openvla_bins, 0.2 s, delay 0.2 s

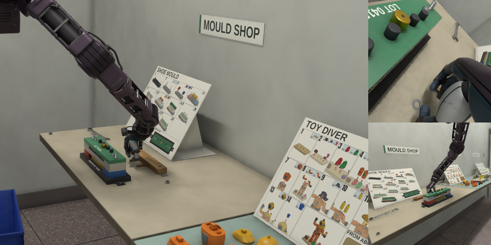R -176 125 1661, -4 96 27, -49 -25 84, 14, tips 14 21 91, 14 58 92, 5 37 63, -8 33 55, -18 33 50. Base. Camera 594, 4 -96 -27

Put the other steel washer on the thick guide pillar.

128 135 130 128 128 128 44 128 128 128 128 128 128 128 128 128 128 128 128 128 128 128 128 128 128
